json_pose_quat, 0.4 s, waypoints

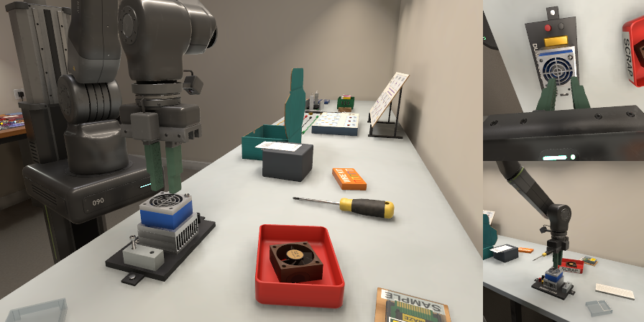R 475 -102 917, 0 0 -100, 96 28 0, 22. Camera 853 -383 1089, -60 75 -29, 78 62 -1
{"arm": {"position": [0.475, -0.102, 0.917], "rotation": [0.001, 0.599, 0.800, 0.000], "gripper": 0.022}}

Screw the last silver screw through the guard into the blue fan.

{"arm": {"position": [0.474, -0.123, 0.917], "rotation": [0.001, 0.204, 0.979, -0.002]}}
